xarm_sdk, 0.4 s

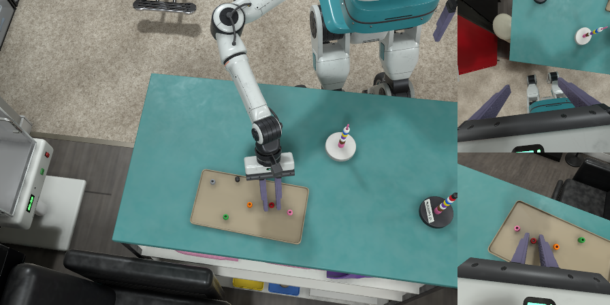R 616 -461 822, 50 -2 -86, -5 -100 0, 25. L 325 78 1109, 0 0 -100, 0 -100 0, 128. Base. Camera 1017 -551 2194, -39 -1 -92, 14 99 -6
right.set_servo_cartesian([616.4, -461.4, 822.5, -179.9, -30.2, -2.7])
right.set_gripper_position(166)
left.set_servo_cartesian([325.1, 77.6, 1109.1, 180.0, 0.0, 0.0])
left.set_gripper_position(850)
base.move(0.0, 0.0, 0.0)

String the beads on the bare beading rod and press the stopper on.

right.set_servo_cartesian([616.2, -461.0, 826.9, -179.9, -30.2, -2.7])
right.set_gripper_position(0)
left.set_servo_cartesian([324.8, 77.5, 1109.2, 180.0, 0.0, 0.0])
